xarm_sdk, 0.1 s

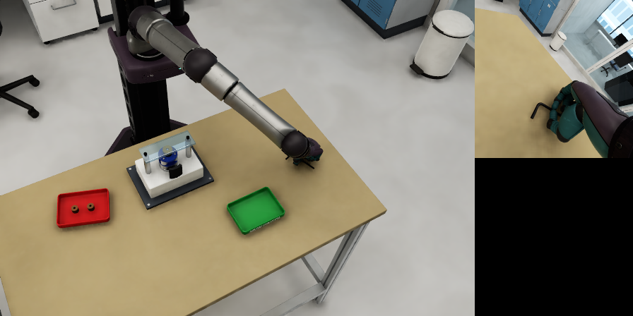R 622 329 -4, 0 -1 -100, -39 92 -1, 0, tips 18 37 106, 19 52 108, 6 43 70, -10 40 62, -21 40 56. Base. Camera 1347 -325 1255, -52 29 -80, 43 90 5
arm.set_servo_cartesian([622.2, 329.5, -4.1, -179.7, -0.2, -157.1])
arm.set_gripper_position(0)
arm.move_thumb(17.9, 36.7, 106.0)
arm.move_index(19.4, 52.2, 107.6)
arm.move_middle(6.1, 43.3, 69.6)
arm.move_ring(-9.8, 40.2, 61.9)
arm.move_little(-20.7, 39.8, 55.7)
base.move(0.0, 0.0, 0.0)

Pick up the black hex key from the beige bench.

arm.set_servo_cartesian([622.4, 330.1, -0.2, -179.7, -0.2, -157.1])
arm.move_thumb(18.7, 42.4, 103.2)
arm.move_index(20.1, 46.3, 104.6)
arm.move_middle(6.1, 43.3, 66.7)
arm.move_ring(-9.8, 40.2, 58.9)
arm.move_little(-20.7, 39.8, 53.7)
base.move(0.0, 0.1, 0.0)
